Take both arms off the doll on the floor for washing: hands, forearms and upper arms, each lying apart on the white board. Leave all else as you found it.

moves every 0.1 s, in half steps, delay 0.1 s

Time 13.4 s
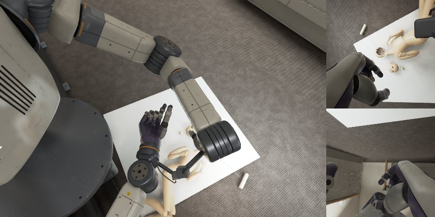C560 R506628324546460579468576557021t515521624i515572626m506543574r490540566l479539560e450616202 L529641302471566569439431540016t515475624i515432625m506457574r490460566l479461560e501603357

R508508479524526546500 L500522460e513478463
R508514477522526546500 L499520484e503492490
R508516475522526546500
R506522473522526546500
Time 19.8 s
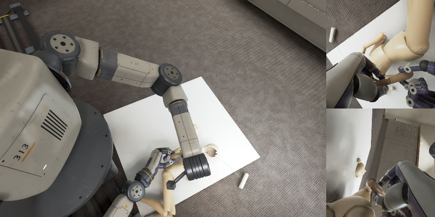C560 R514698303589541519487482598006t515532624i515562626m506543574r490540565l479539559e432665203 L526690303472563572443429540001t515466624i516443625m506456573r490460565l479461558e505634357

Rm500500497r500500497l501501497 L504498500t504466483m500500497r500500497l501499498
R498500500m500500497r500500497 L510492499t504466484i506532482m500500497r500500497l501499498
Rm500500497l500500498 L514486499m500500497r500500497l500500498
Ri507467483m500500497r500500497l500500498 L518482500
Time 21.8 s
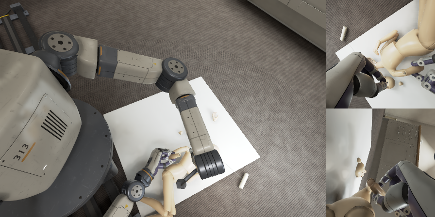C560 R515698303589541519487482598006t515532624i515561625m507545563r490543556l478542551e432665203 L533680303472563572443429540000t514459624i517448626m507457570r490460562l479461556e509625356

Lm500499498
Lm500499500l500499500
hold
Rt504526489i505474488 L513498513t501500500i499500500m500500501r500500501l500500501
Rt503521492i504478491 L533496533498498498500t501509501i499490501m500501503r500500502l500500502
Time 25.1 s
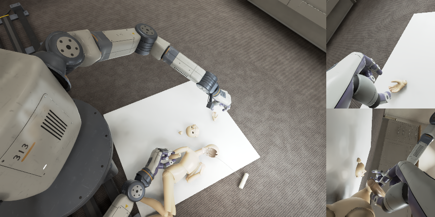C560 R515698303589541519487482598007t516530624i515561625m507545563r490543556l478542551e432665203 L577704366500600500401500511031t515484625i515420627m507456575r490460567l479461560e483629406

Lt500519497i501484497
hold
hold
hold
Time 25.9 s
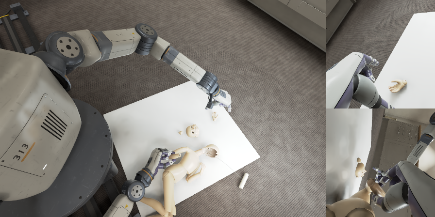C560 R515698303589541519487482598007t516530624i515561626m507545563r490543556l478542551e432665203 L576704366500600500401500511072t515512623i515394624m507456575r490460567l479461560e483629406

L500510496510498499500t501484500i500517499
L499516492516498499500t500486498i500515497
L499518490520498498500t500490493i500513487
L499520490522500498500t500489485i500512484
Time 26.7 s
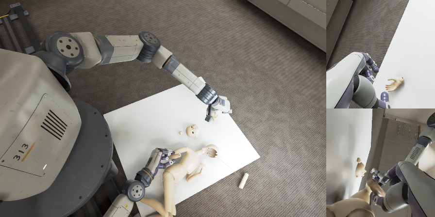C560 R515698303589541519487482598007t516530624i515561626m507545563r490543556l478542551e432665203 L576710364502598522400500509029t516484608i516424608m507456575r490460567l479461560e486634399

L501518492520498498500t500495499i500505499m500500497r500500497l500500498
L499514494514500499500t500499500i500501500m499500500r500500499l500500499
L500510496510500499500t500498500i500502500m500500499r500500499l500500499
L500506498506500499500t500502500m500500501r500500501l500500501
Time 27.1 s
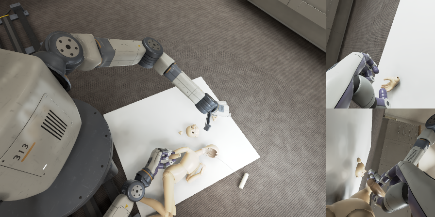C560 R515698303589541519487482598007t516530624i515561626m507545563r490543556l478542551e432665203 L576714362503594535400500508022t516478606i517427607m506456573r490460565l479461559e489636394

Lt500501500i500500501
Lm500500501
Li500499500
Rt499508498
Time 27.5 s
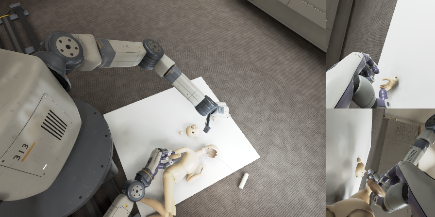C560 R515698303589541519487482598007t516530624i515561626m507545563r490543556l478542551e432665203 L576715362503593537400500508023t516480606i517427608m506456574r490460566l479461559e489637393

hold
hold
hold
hold
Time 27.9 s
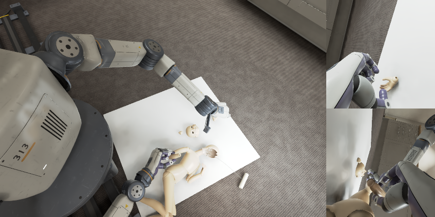C560 R515698303589541519487482598007t515531624i515561626m507545563r490543556l478542551e432665203 L576715362503593537400500508023t516480606i517427607m506456574r490460566l479461559e489637393

hold
hold
hold
hold
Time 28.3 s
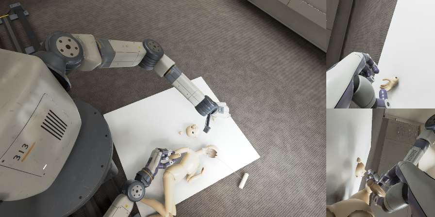C560 R515698303589541519487482598007t515531624i515561626m507545563r490543556l478542551e432665203 L576715362503593537400500508023t516480606i517427607m506456574r490460566l479461559e489637393

hold
hold
hold
hold
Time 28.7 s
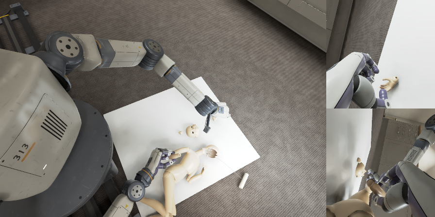C560 R515698303589541519487482598007t515531624i515561626m507545563r490543556l478542551e432665203 L576715362503593537400500508023t516480606i517427607m506456574r490460566l479461559e489637393

hold
hold
hold
hold
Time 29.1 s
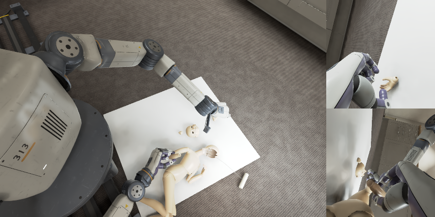C560 R515698303589541519487482598007t514531624i515561626m507545563r490543556l478542551e432665203 L576715362503593537400500508023t516480606i517427607m506456574r490460566l479461559e489637393

hold
hold
L500516498504500500500
L500534498506500499500
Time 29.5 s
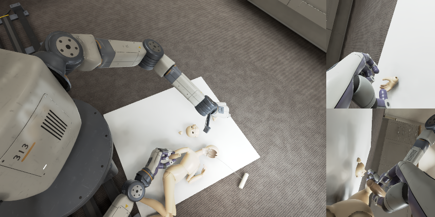C560 R515698303589541519487482598007t514531624i515561626m507545563r490543556l478542551e432665203 L576715362503593537400500508023t516480606i517427607m506456574r490460566l479461559e489637393

L498540498506500499500
Rt501508498 L500532500
L500526498
L500522500
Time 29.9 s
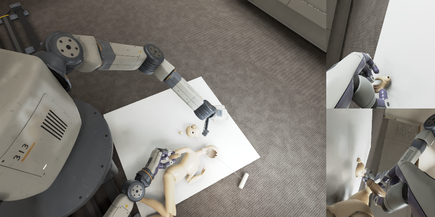C560 R515698303589541519487482598007t514531624i515561626m507545563r490543556l478542551e432665203 L576721362503591540400500508023t516480606i517427607m506456574r490460566l479461559e489640389

L500514500
hold
Li500499501
hold
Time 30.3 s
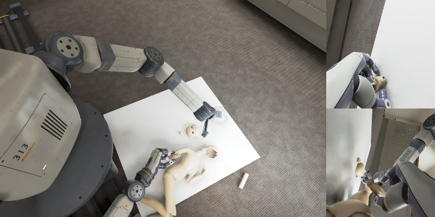C560 R515698303589540519487482598007t515531624i515561626m507545563r490543556l478542551e432665203 L576724362503591540400500508023t516480606i517427607m506456574r490460566l479461559e489642387

hold
Lt501495500i500504501
hold
hold
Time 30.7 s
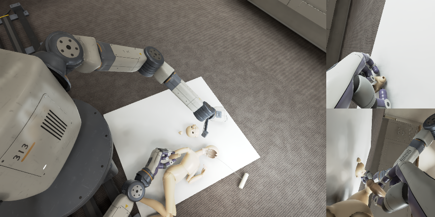C560 R515698303589540519487482598007t515531624i515561626m507545563r490543556l478542551e432665203 L576724362503591540400500508022t516479606i517428607m506456574r490460566l479461559e489642387

Lt500498500i500505500
Lt500498500
Lt500503500i501504501
Li501504501
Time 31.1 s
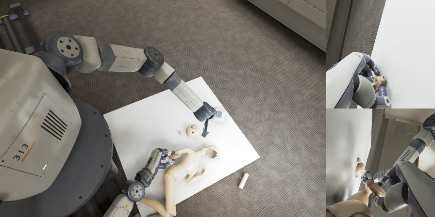C560 R515698303589540519487482598007t515531624i515561626m507545563r490543556l478542551e432665203 L577724362504591540400500508015t517474606i517433607m506456574r490460566l479461559e489642387

Li501504501
Li500505500
Rt502509498 Li500505500
Li500504501
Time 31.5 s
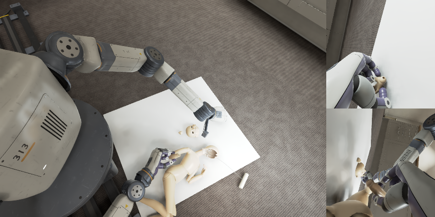C560 R515698303589540519487482598007t515531624i515561626m507545563r490543556l478542551e432665203 L577724362504591540400500508016t517477606i518437607m506456574r490460566l479461559e489642387

Li501504501
Li501504501
Li501504500
Li500504501
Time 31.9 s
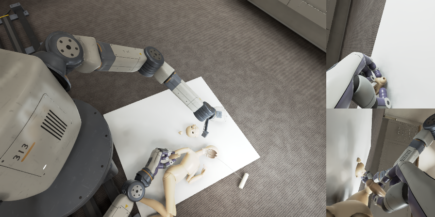C560 R515698303589540519487482598007t515531624i515561626m507545563r490543556l478542551e432665203 L577724362504591540400500508014t517478606i519441607m506456574r490460566l479461559e489642387

Li500504501
Li500504501
Lt500498500i500500499
Lt500495499i500502498m500500497r500500498l500500498
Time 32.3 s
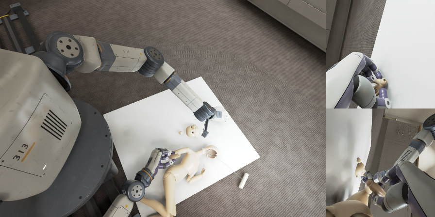C560 R515698303589540519487482598007t515531624i515561626m507545563r490543556l478542551e432665203 L577723362504591540400500508012t517478606i519445608m506456574r490460566l479461559e489642387

Lr500500497
Lt500496499m500500497l501500497
Li500503499m500500497r500500497
Lm500500497r500500497l501499498
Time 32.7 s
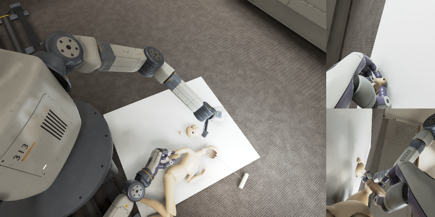C560 R515698303589540519487482598007t515531624i515561626m507545563r490543556l478542551e432665203 L576724362503591540400500508009t517474606i519444607m506456571r490460563l479461557e489642387

Lm500500497r500500497l500500498
hold
Lm500500497r500499498l500500498
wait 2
Lm500499498r499499499l500499499
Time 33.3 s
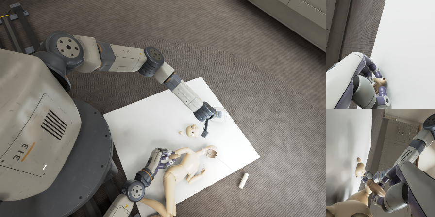C560 R515698303589540519487482598007t515531624i515561626m507545563r490543556l478542551e432665203 L576724362503591540400500508009t517474606i519444607m507456566r491459559l479460553e489642387

hold
L498500502
L498494502
L500486502
L502480500t500500499i500503500m500501501r500499500
L500478498m500501502r500500501l500500501
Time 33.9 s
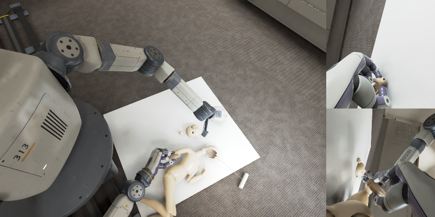C560 R515698303589541519487482598007t516531624i515561626m507545563r490543556l478542551e432665203 L576723362503591540400500508010t517474607i519444607m507455564r490459558l478459553e489641388

L500478500m500501503
L500474500r500500502
L500470500m500500502l501501501
L500474500
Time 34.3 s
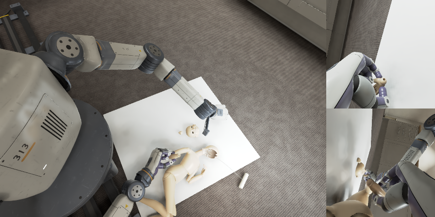C560 R515698303589541519487482598007t516531624i515561626m507545563r490543556l478542551e432665203 L576718362503591540400500508010t517475606i519444608m507456567r490458559l478459554e489639390

hold
L500496500
hold
hold
L475484508
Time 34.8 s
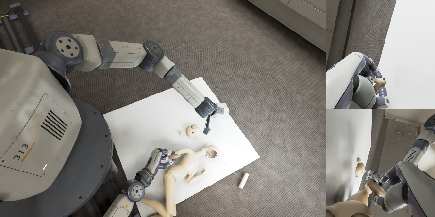C560 R515698303589541519487482598007t516531624i515561626m507545563r490543556l478542551e432665203 L576714362503591540400500508010t517475606i519444608m507456568r490458560l479460554e489638392

L447470515500504500500e475474557
Rt500508498 L417462518500516500500e455460582
L397464511500528502500e444450589
L384466509500536502500
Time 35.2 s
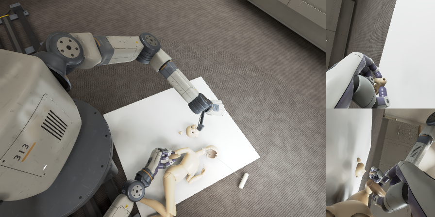C560 R515698303589541519487482598007t515531624i515561626m507545563r490543556l478542551e432665203 L567709364505591540401500513010t517475606i519444608m507456568r490458560l479460554e484634402

L382472503500538500500i501503498
L377480499500538502500t500497499i501505498m500500499r500500499
L377486497500538502500l500499499
L379492495498538502500t500496499m500499498r500500498
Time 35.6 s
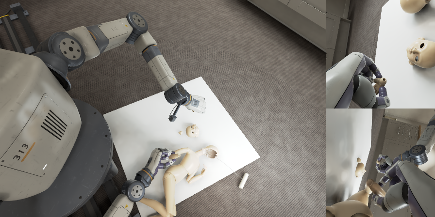C560 R515698303589541519487482598007t515531624i515561626m507545563r490543556l478542551e432665203 L544703365516591538407500538009t517475607i519445608m507456568r490458560l479460554e471622418

L379498491498538502500t500497498l500499498
L378506489500538502500m500500498r500499498
L378512489500538502500m500500499
L380520489500538500500
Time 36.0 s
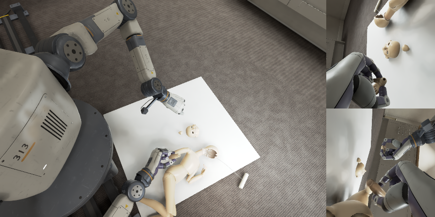C560 R515698303589541519487482598007t515531624i515561626m507545563r490543556l478542551e432665203 L519702363525591533421500561009t517474607i519444608m507455565r490458558l478459552e461612426

L386528488498536500500
L394544488498532502500t500499499i501504498
L408556486500526502500t500498499i501505498
L433560488500516500500t499499499i500503498m500500501r500500501l500500501
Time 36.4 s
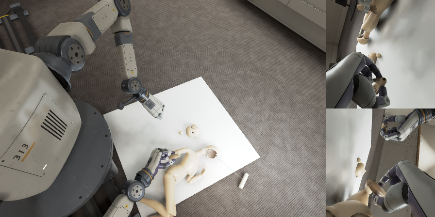C560 R515698303589541519487482598007t515531624i515561626m507545563r490543556l478542551e432665203 L496708360532591525438500579009t517474607i519444608m507455565r490457557l478459552e456608429

L457554492m500500502r500501502e503542490
L480546496l501501502
L496536498m500501502
L498528500500500502500
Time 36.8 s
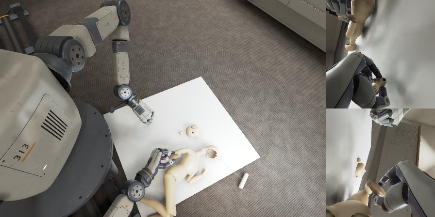C560 R515698303589541519487482598007t515531624i515561626m507545563r490543556l478542551e432665203 L486719358534591523444500583009t517474607i519444608m507456566r490458559l478459553e456616427

L500518500
L502508502
hold
L500500500
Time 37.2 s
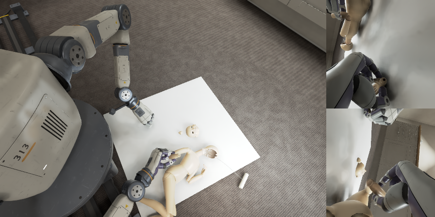C560 R515698303589541519487482598007t515531624i515561626m507545563r490543556l478542551e432665203 L486723358533591523444500583009t516474607i519444608m507457567r490458560l479460554e456619426

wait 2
Lt500500499i500502499
L500498500t501500500i500501500
Lt500502500i500498500
L502496500t499504500i499496500
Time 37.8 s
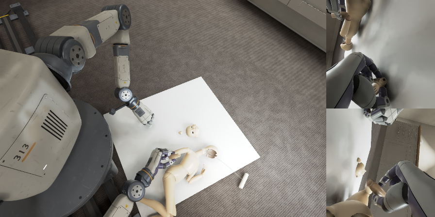C560 R515698303589541519487482598007t515531624i515561626m507545563r490543556l478542551e432665203 L486723358533591523444500583010t517475607i519444608m507457567r490458560l479460554e456619426

Lt498509500i498483499m500500502r500500502l500500501
L500494500t499510501i498482499l500501502
L500480500t500504500i499488500m500500505r500500503l500502503
L502462500t501498499
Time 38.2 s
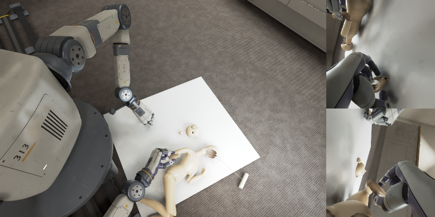C560 R515698303589541519487482598007t515531624i515561626m507545563r490543556l478542551e432665203 L486722358533591523444500583025t515483607i517429608m507457569r490459561l479460555e456618426

L508450495t501496499m499500504r500500502l500500502
L511444491r500500502
L513446489l501500502
L513456489r500500502
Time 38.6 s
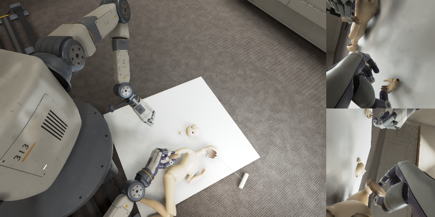C560 R515698303589541519487482598007t515531624i515561626m507545563r490543556l478542551e432665203 L488713357533591523444500583025t516481607i517425608m506457574r490459564l478461558e455612428

L509474493r500501501l500500501
L504490498r500501501
hold
hold
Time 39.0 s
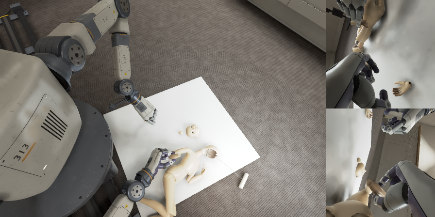C560 R515698303589541519487482598007t515531624i515561626m507545563r490543556l478542551e432665203 L489707356533591523444500583025t516481607i517425608m506457574r490459566l479461559e455608429

hold
L500500500t500502504i499497505
Lt503509513i498487514
Lt501520516i498476515
Lt498527511i500475508
Lt498521504i501485502
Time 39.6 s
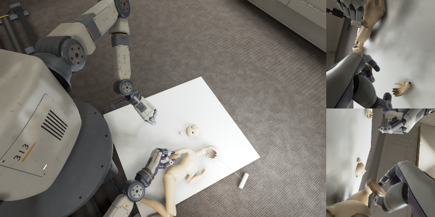C560 R515698303589541519487482598007t515531624i515561626m507545563r490543556l478542551e432665203 L489707356533591523444500583042t518491619i514410622m506457574r490460566l478461559e455608429

Li501494500
Lt499504499
hold
hold
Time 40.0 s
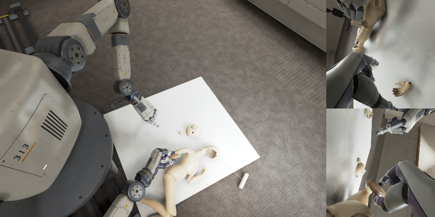C560 R515698303589541519487482598007t515531624i515561626m507545563r490543556l478542551e432665203 L489707356533591523444500583071t516511623i515395624m506457574r490460566l478461559e455608429

hold
Le492504501
hold
Le484506503
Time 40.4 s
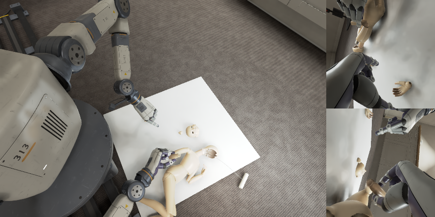C560 R515698303589541519487482598007t515531624i515561626m507545563r490543556l478542551e432665203 L490707356534591523444500583072t515512623i515395624m506457574r490460566l478461559e455609429

hold
Le484506503
hold
Le484508501
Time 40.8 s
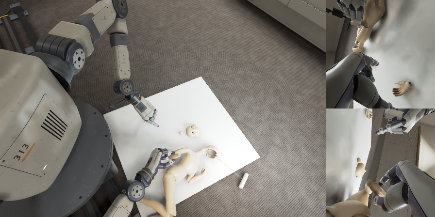C560 R515698303589541519487482598007t515531624i515561626m507545563r490543556l478542551e432665203 L490707356534591523444500583072t515512623i515395624m506457574r490460566l478461559e452610429

Le480510502
Le478510502
Le478510502
Le478512500
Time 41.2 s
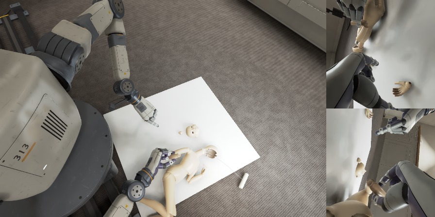C560 R515698303589541519487482598007t515531624i515561626m507545563r490543556l478542551e432665203 L489707356533591523444500583072t515512623i515395624m506457574r490460566l478461559e449611430

Le472512503
Le470514501
Le466516501
Le464518499
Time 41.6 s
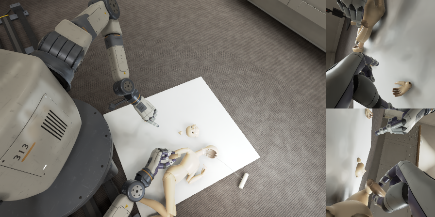C560 R515698303589541519487482598007t515531624i515561626m507545563r490543556l478542551e432665203 L489707356533591523444500583072t515512623i515395624m506457574r490460566l478461559e443613430

L500496498t500489502i500505502e464516499
L503478494496502500500t500483502i500511502e486492503
L507460487490504501500t500484501i500511501e521462506
L517456484480510504500t500489500i500512500e547438506
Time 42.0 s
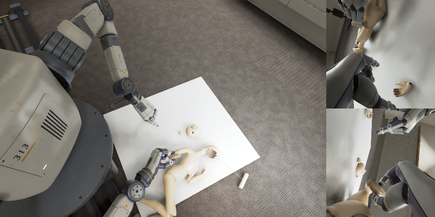C560 R515698303589541519487482598007t515531624i515561626m507545563r490543556l478542551e432665203 L489705355533592522444500583059t515503625i515401626m506457574r490460566l478461559e437615431

L524462482472514507500t500489500i500510500
L528472479467516507500t500486500i500511500
L530476477465518507500t500488500i500511500
L534480479465518507500t500497500i500511500
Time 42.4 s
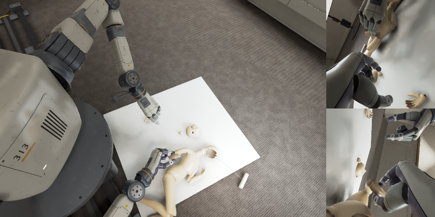C560 R515698303589541519487482598007t515531624i515561626m507545563r490543556l478542551e432665203 L494698351531595503452514587036t515487625i515415626m506457574r490460566l478461559e445604432

L536482481465516507500t500498500i500505500
L538484478465516507500i500504500
L538488476465516507500t500498499i500504499
L540490476465518507500t500494499i500509499m501500497r500500497l501499498
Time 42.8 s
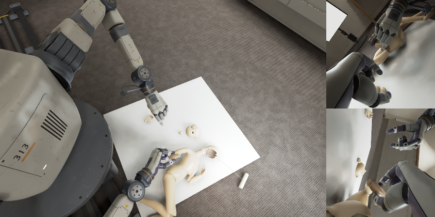C560 R515698303589541519487482598007t515531624i515561626m507545563r490543556l478542551e432665203 L501694345525594475461533586026t515481625i516425626m506457574r490460566l478461559e441609432

L538494474465518507500t500498500i500503500m501500500r499500500l501500500
L538496474465516507500t500501500i500498500m500500501r500500501l500500501
L538498472465516507500
L538500472465516507500
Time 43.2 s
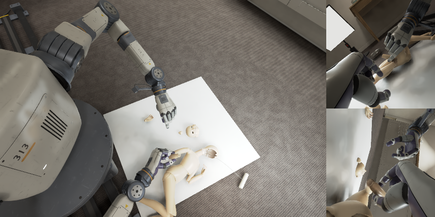C560 R515698303589541519487482598007t515531624i515561626m507545563r490543556l478542551e432665203 L508692339516585450469552580020t515478624i516429625m507457574r490460565l479461559e443622428

L538502472465518507500i499499500
L537506470465518507500
L535508469467516507500
L533512467467516507500
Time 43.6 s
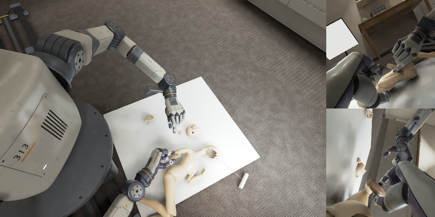C560 R515698303589541519487482598007t515531624i515561626m507545563r490543556l478542551e432665203 L516692333504570429475570567024t515480624i515426625m506457574r490460566l478461560e448639419

L529518465468516507500
L523524462478510504500
L516528460490504503500
L510520473
